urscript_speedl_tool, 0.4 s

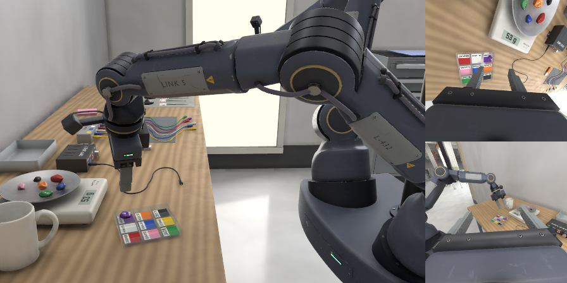R 57 139 1030, -52 7 -85, -86 1 52, 110. L -172 318 725, -14 91 39, -32 -42 85, 55. Camera 435, 0 32 95, 100 -1 0

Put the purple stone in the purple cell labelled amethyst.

speedl(in_tool([0.000, 0.000, 0.000, 0.00, 0.00, 0.00]), a=5) # right
rq_move(0) # right
speedl(in_tool([0.000, -0.001, -0.003, 0.00, 0.00, 0.00]), a=5) # left
rq_move(127) # left
